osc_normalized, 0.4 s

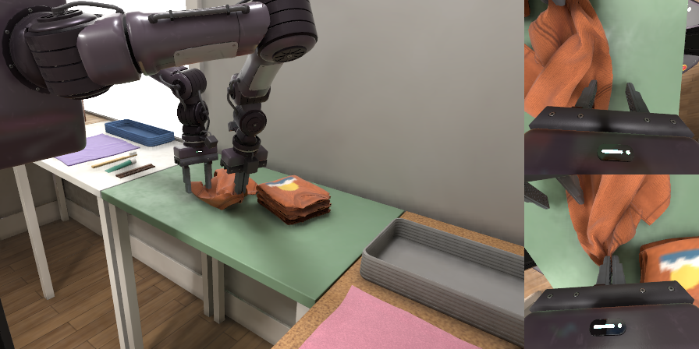R 494 -157 65, 8 21 -97, 94 -33 0, 2. L 462 -28 45, -3 -7 -100, -95 30 0, 50. Base. Camera -192 -777 482, 72 58 -38, 63 -78 2

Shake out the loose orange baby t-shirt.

[0.002, -0.007, -0.001, 0.103, -0.032, 0.024, 1.00, -0.002, -0.022, -0.089, 0.000, 0.000, 0.000, 0.09, 0.000, 0.000, 0.000]
